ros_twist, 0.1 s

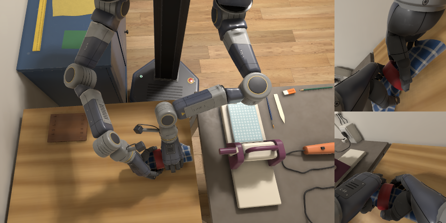R 591 -3 64, -44 55 -71, 90 30 -32, 68, tips 14 5 125, 21 89 125, 4 88 125, -13 82 122, -28 84 109. L 576 44 42, -4 11 -99, -98 -20 2, 61, tips 15 -9 125, 21 -86 126, 4 -84 126, -13 -83 123, -28 -88 110. Base. Camera 714 11 939, -35 1 -94, -8 100 4

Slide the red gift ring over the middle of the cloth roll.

right_twist: {linear: {x: 0.000, y: 0.000, z: 0.000}, angular: {x: 0.00, y: 0.00, z: 0.00}}
right_gripper: {position: 0.053}
right_thumb: {thumb_x: 0.000, thumb_y: 0.000, thumb_z: 0.000}
right_index: {index_x: 0.000, index_y: 0.000, index_z: 0.000}
right_middle: {middle_x: 0.000, middle_y: 0.000, middle_z: 0.000}
right_ring: {ring_x: 0.000, ring_y: 0.000, ring_z: 0.000}
right_little: {little_x: 0.000, little_y: 0.000, little_z: 0.000}
left_twist: {linear: {x: -0.001, y: 0.009, z: 0.005}, angular: {x: 0.00, y: 0.00, z: 0.00}}
left_gripper: {position: 0.081}
left_thumb: {thumb_x: 0.001, thumb_y: -0.018, thumb_z: 0.001}
left_index: {index_x: -0.001, index_y: 0.017, index_z: 0.001}
left_middle: {middle_x: 0.000, middle_y: -0.012, middle_z: -0.001}
left_ring: {ring_x: -0.003, ring_y: -0.027, ring_z: -0.008}
left_little: {little_x: 0.001, little_y: -0.015, little_z: -0.005}
cmd_vel: {linear: {x: 0.000, y: 0.000}, angular: {z: 0.00}}
